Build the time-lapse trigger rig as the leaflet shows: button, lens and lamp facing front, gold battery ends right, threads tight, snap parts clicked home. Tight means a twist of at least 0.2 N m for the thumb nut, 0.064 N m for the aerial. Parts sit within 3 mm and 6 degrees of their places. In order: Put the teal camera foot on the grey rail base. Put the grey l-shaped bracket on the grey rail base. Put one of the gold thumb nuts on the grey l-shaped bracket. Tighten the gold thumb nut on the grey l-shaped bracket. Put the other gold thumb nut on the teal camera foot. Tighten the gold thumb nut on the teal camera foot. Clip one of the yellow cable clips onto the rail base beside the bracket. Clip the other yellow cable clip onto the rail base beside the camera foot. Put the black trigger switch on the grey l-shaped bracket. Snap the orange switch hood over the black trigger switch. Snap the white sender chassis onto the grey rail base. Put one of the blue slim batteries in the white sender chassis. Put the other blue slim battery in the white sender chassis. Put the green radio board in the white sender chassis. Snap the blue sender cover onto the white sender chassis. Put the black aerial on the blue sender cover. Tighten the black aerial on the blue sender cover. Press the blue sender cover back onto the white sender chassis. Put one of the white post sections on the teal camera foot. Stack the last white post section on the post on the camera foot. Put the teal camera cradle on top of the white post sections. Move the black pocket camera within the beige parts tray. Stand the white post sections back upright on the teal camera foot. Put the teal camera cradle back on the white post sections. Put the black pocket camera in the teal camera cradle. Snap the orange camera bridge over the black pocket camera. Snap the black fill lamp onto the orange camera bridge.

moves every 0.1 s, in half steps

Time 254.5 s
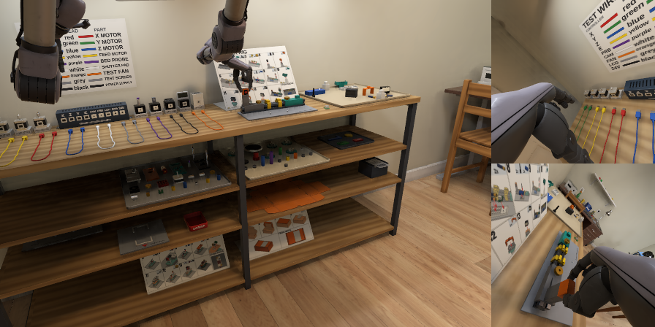C523 R495571619507598480599495514010t515529624i522563625m505545562r488543556l472540551e482516545 L331528534475597502593525472096t515512623i526395624m505394625r484394622l460398603e369532456

R500498500
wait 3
R500500500t504521493i498478491
Rt501507498i499492498
Rt500499500i500501500
hold
R500502500t501500500
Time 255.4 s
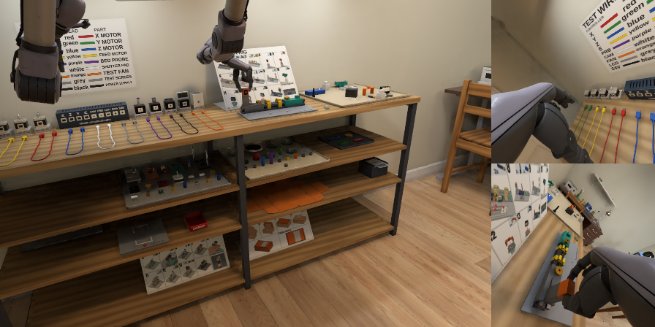C523 R495571619508598480599495514013t515527624i522565626m505545562r488543556l472540551e482516545 L331528534474597502593525472096t515512623i526395624m505394625r484394622l460398603e368532456

R500498500t501500500i500500499
R500478500t501497500i500502500
R504460500499498502500t501494500i501507500m500499503r500499503l500499502
R519458503502488504500t500491500i501510500m500498507r500498506l500499504
